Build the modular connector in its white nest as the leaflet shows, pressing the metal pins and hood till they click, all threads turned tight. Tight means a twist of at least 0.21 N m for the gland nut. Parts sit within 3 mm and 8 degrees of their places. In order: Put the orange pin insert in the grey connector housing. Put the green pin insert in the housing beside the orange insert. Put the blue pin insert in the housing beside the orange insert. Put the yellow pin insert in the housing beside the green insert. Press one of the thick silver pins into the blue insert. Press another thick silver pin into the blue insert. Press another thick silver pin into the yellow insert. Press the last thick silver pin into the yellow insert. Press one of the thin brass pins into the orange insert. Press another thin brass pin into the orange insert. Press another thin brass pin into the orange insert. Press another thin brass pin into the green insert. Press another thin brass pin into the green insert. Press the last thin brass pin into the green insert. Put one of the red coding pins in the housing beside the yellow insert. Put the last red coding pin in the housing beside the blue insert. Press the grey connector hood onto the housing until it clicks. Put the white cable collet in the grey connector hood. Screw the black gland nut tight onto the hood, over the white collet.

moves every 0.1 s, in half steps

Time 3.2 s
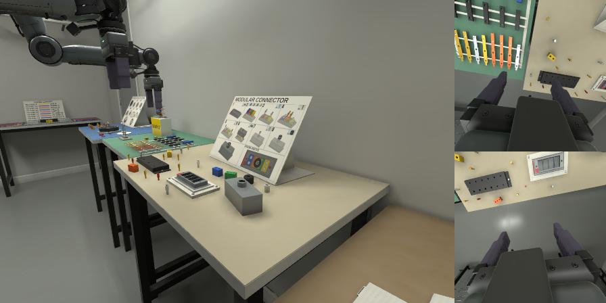C515 R422496414500600500561500421094e371459341 L412516519500600500561500421094e333460474

hold
R500514500500506500500
R500534500500514500500
R500544500500518500500
R500542500500516500500
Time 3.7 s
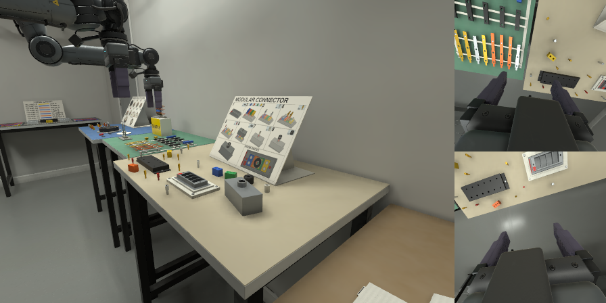C515 R422504414500600500553500415094e371458340 L412516519500600500561500421094e333460474

R500530500500512500500
hold
hold
R501500498
R512500484
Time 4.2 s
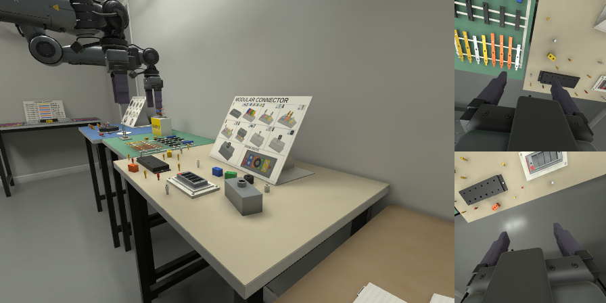C515 R422506414500600500550500413094e371458339 L412516519500600500561500421094e333460474

R526500466
R545500444
R557500430
R563500420
R564500418
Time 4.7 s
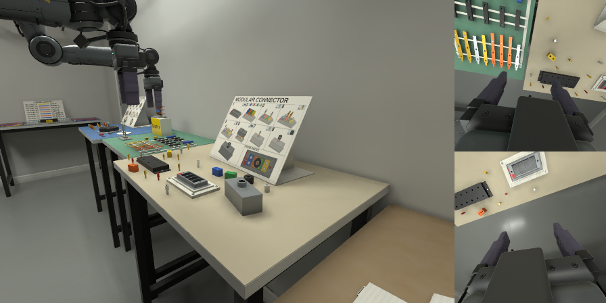C515 R436506396499600500550501413094e361457345 L412516519500600500561500421094e333460474

R563500420
R561498423
R554498433
R543500446
R530500465
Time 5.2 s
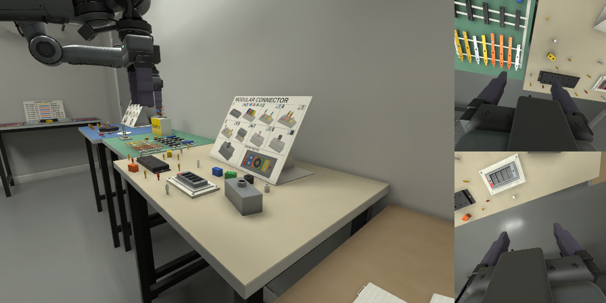C515 R450506378500600500550501413094e362459357 L412516519500600500561500421094e333460474

R517500479
R507500490
hold
hold
hold
B501497500
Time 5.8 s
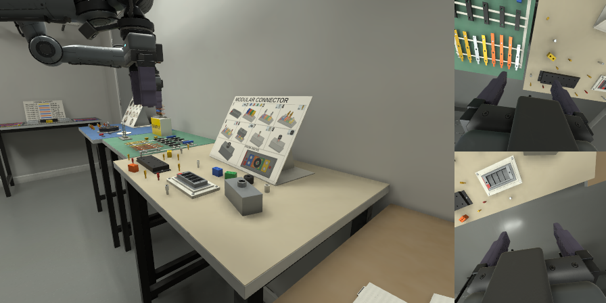C515 R451506376500600500550500413094e363460358 L412516519500600500561500421094e333460474

B504490500
B507479500
B511468500
B515458500
B518450499
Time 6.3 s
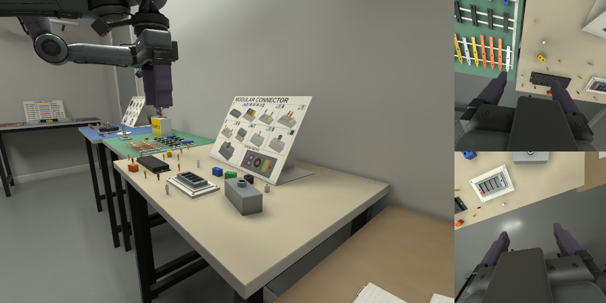C515 R463506369500600500550500413094e375460350 L423516511500600500561500421094e345460467

B519445499
B520441500
B521439500
B521440499
B520444499
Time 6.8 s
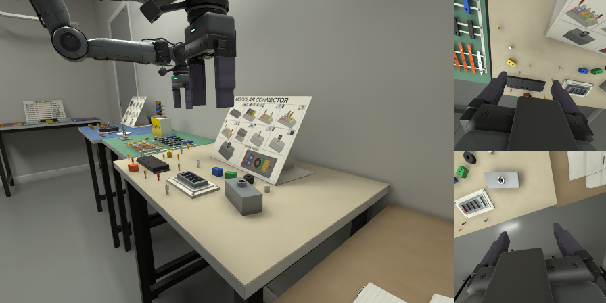C515 R492506349500600500550500413094e404460332 L453516492500600500561500421094e374460448

B518448500
B516454500
B513463500
B510473500
B506484500
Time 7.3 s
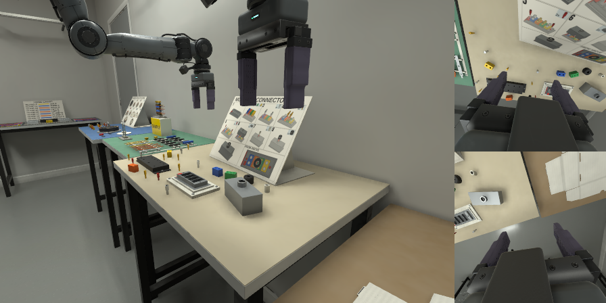C515 R513506336500600500550500413094e424460318 L474516478500600500561500421094e395460435

hold
hold
hold
hold
hold
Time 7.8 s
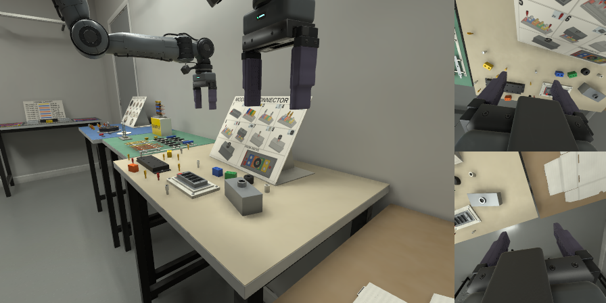C515 R514506335500600500550500413094e425460318 L475516478500600500561500421094e396460434

hold
hold
R500504500 L500504500
R500516500e500516500 L500516500e500516500
R500530500e500532500 L500530500e500532500
R500542500e500540500 L500542500e500540500
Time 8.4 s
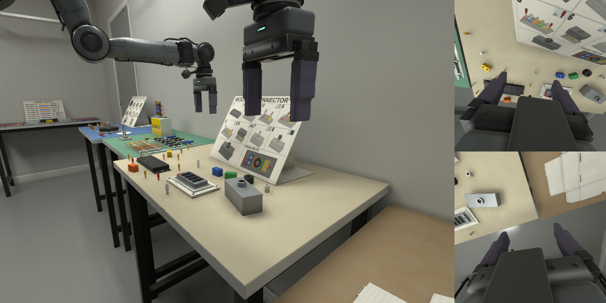C515 R514511335500600500550500413094e426463318 L475521478500600500561500421094e396464434

R500550500e498540501 L500550500e500540500
R500548500e498540501 L500548500e500540500
R500540500e500540500 L500540500e500540500
R500540500e500540500 L500540500e500540500
R500540500e500540500 L500540500e500540500
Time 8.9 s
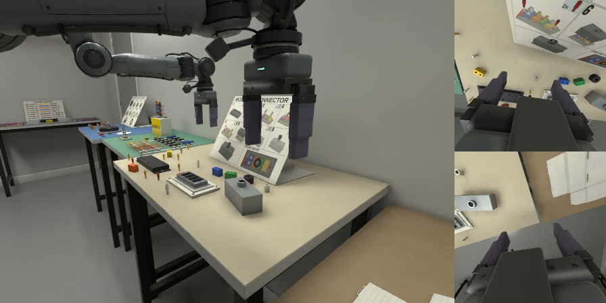C515 R514524335500600500550500413094e425474318 L475533478500600500561500421094e396475434

R500540500e500540500 L500540500e500540500
R500538500e500540500 L500538500e500540500
R500538500e500540500 L500538500e500540500
R500536500e500540500 L500536500e500540500
R500528500e502540499 L500528500e500540500
